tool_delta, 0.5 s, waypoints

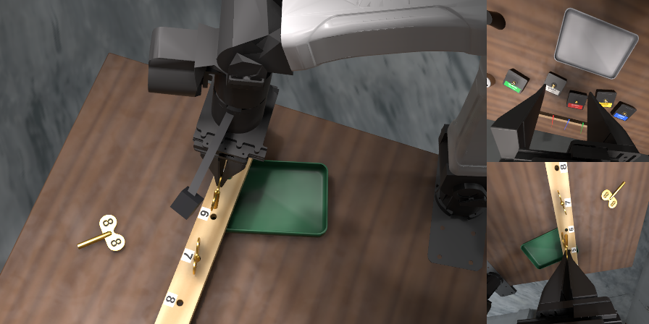R -23 871 367, -8 100 -1, -96 -8 27, 1. L -157 885 -125, 7 100 3, -26 5 -97, 75. Camera 1795, 0 91 41, 100 0 0

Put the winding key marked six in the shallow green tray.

R477474507470509478499
